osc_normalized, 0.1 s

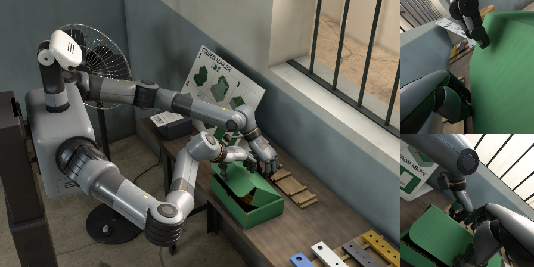R 569 -155 163, 18 2 -98, 97 16 18, 67, tips 17 5 124, 27 88 125, 6 88 125, -16 88 121. L 695 -105 68, 2 -6 -100, -46 89 -6, 4, tips 16 -36 124, 24 -57 124, 6 -57 125, -13 -57 121. Base. Camera -28 -1464 1414, 27 75 -61, 94 -35 -1

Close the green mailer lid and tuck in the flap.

[0.009, 0.004, -0.023, 0.007, -0.025, 0.001, -0.38, 0.000, 0.000, 0.000, 0.000, 0.000, 0.000, 0.000, 0.000, 0.000, 0.000, 0.000, 0.000, 0.000, 0.000, 0.000, 0.000, 0.000, 0.000, 0.91, 0.000, 0.000, 0.000, 0.000, 0.000, 0.000, 0.000, 0.000, 0.000, 0.000, 0.000, 0.000, 0.000, 0.000, 0.000]
